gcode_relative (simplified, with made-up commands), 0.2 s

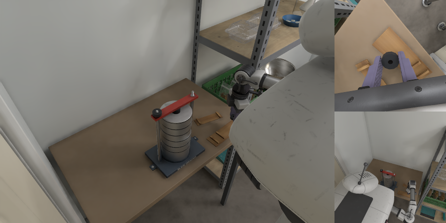R 533 -300 70, 0 1 -100, -87 49 0, 31. Base. Camera 116 394 809, 58 -44 -68, -62 -79 -2

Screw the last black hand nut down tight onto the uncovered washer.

G91 G1 X2.6 Y10.8 Z19.2 A0.1 B-0.2 C7.7 S0.0
